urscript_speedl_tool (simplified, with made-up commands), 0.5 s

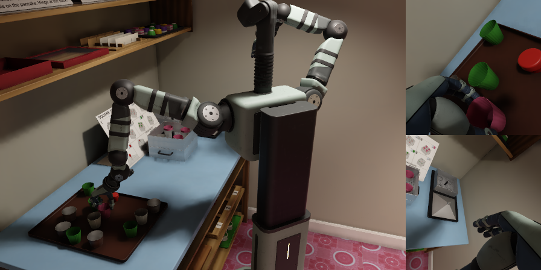R 248 345 1598, 0 100 -1, -41 1 91, 81, tips 13 -10 103, 18 89 104, 3 90 105, -11 90 102. L -408 811 1126, -1 100 0, 97 1 -23, 46, tips 12 -8 105, 20 -67 105, 5 -67 106, -9 -33 55. Base. Camera 863, -1 42 91, 100 3 0

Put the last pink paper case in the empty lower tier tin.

right: speedl(in_tool([0.000, 0.000, 0.000, 0.00, 0.00, 0.00]), a=5)
right: rq_move(0)
right: set_thumb([0.000, 0.000, 0.000])
right: set_index([0.000, 0.000, 0.000])
right: set_middle([0.000, 0.000, 0.000])
right: set_ring([0.000, 0.000, 0.000])
left: speedl(in_tool([0.013, 0.002, -0.086, -0.01, 0.00, 0.10]), a=5)
left: rq_move(170)
left: set_thumb([0.002, -0.024, -0.002])
left: set_index([0.000, 0.012, -0.002])
left: set_middle([0.000, 0.015, -0.004])
left: set_ring([0.000, 0.000, -0.006])
set_base([0.000, 0.000, 0.000])
